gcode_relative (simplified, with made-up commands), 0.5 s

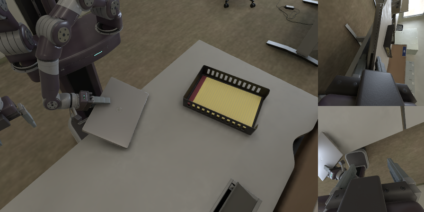R 371 -333 265, 0 0 -100, 0 -100 0, 94. L 293 -9 65, 31 84 -45, 42 30 86, 29. Camera 907 -196 859, -46 37 -81, 63 78 0

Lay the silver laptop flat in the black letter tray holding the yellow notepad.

T1 G91 G1 X0.3 Y0.2 Z-0.1
T2 G91 G1 X12.1 Y8.3 Z28.5 A-0.2 B0.0 C-0.1 S14.6
